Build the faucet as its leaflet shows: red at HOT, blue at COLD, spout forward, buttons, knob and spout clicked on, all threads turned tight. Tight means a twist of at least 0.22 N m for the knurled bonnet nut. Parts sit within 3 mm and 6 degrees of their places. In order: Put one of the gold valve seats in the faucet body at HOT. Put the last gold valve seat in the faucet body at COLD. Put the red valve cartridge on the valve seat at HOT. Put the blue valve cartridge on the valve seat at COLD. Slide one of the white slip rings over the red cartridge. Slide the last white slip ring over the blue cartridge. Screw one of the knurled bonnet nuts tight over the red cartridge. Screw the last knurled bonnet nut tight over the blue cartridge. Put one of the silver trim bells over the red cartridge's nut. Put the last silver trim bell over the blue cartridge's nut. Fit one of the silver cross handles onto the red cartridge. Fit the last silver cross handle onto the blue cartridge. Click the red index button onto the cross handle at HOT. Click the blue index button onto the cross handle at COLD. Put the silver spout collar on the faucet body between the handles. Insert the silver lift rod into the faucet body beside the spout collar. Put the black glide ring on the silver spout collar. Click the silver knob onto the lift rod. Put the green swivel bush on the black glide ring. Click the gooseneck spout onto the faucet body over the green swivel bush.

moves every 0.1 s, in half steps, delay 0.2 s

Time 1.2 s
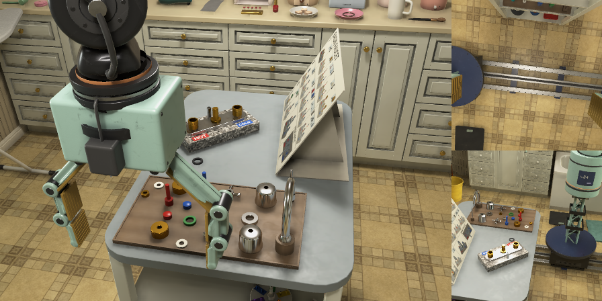C534 R474611361500600500597500477176e403432350

hold
B500497500
B500489500
B500478500
B501467500
B501457499
B501449499
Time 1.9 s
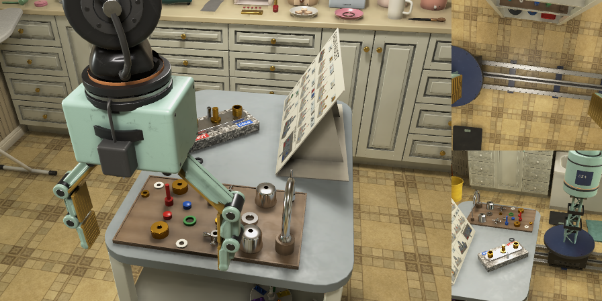C534 R481611360501600500597499477176e411432348

B501442499
B501437500
B501435500
B502434500
B502435499
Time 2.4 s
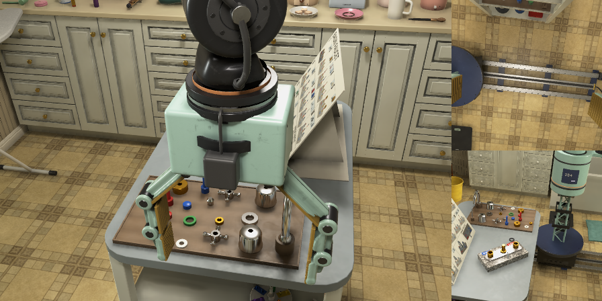C534 R510611353500600500597500477176e440432342

B501438499
B501444499
B501451500
B501460500
B501469500
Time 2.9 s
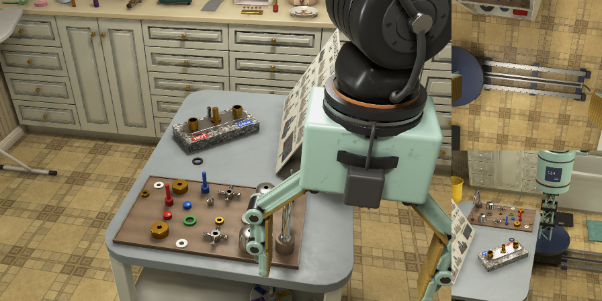C534 R540611346500600500597500476176e470432335

B500480500
B500491500
hold
hold
hold
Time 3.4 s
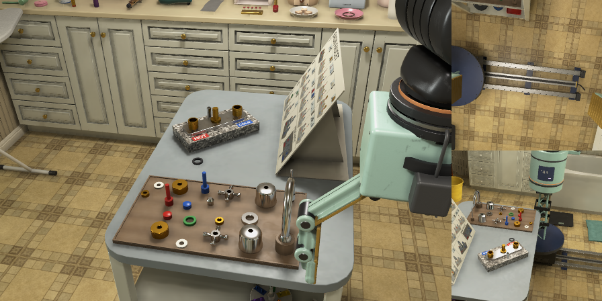C534 R549611344500600500597501476176e479432333

hold
hold
hold
R488510523500500500490
R476524550500500500473
